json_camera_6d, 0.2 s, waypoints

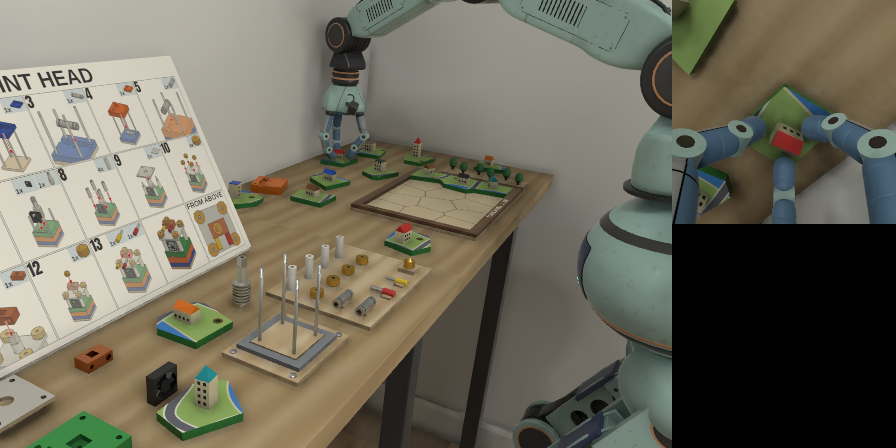R 9 -164 1402, -7 93 36, -95 -17 26, 32, tips 0 -24 147, 21 12 147, -21 12 147. Base. Camera 380, 7 -93 -36
{"arm": {"position": [0.009, -0.164, 1.402], "rotation": [-0.306, 0.326, -0.895, -0.950, -0.171, 0.262], "gripper": 0.032, "thumb": [0.000, -0.024, 0.147], "index": [0.021, 0.012, 0.147], "middle": [-0.021, 0.012, 0.147]}, "base": [0.000, 0.000, 0.000]}

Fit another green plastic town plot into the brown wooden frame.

{"arm": {"position": [0.009, -0.164, 1.401], "rotation": [-0.308, 0.326, -0.894, -0.949, -0.173, 0.264], "gripper": 0.022, "thumb": [0.000, -0.019, 0.147], "index": [0.016, 0.010, 0.147], "middle": [-0.016, 0.009, 0.147]}, "base": [0.000, 0.000, 0.000]}
